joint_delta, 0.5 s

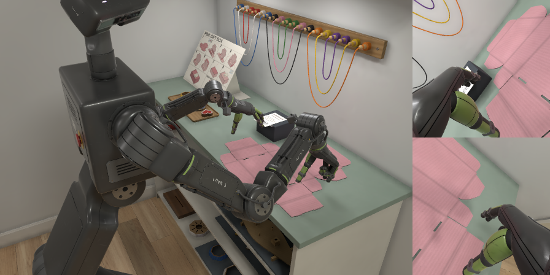R joints 44 14 -23 79 19 -94 24, 585 -191 899, -24 2 -97, 97 -8 -24, 96, tips 15 -12 123, 23 106 124, 6 106 125, -10 40 66, -22 39 60. L joints 29 21 -23 99 18 -71 7, 581 181 906, 21 9 -97, -94 30 -17, 96, tips 15 12 123, 21 -106 124, 4 -106 125, -13 -107 122, -28 -104 102. Torso joints 460. Base. Camera -152 -862 1614, 40 76 -51, 88 -48 -2

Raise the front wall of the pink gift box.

Rt500500500i500500500m500500500r500500500l500500500 L488489547502511392587500t500500500r500500500 B500500500
